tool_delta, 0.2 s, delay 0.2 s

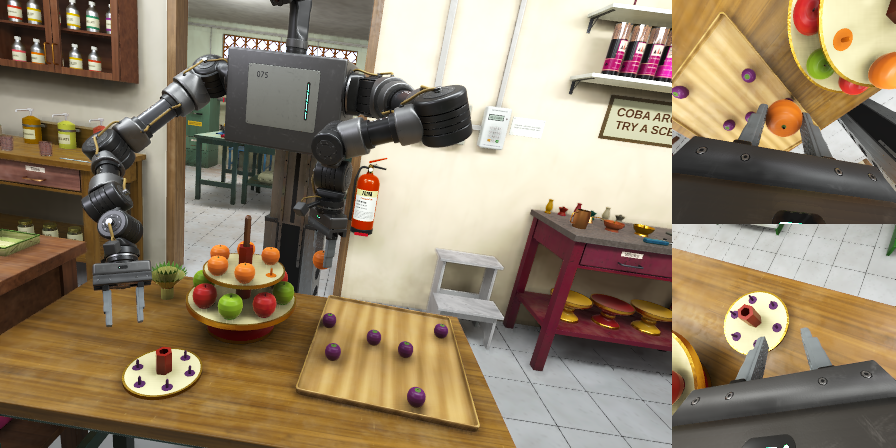R -388 482 722, 33 74 -58, -87 0 -49, 47. L 13 354 876, 0 100 0, -49 0 87, 45. Base. Camera 578, 4 29 96, 99 -13 0

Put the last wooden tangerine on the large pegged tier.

R500500500 L587547485500500500491 B500500500
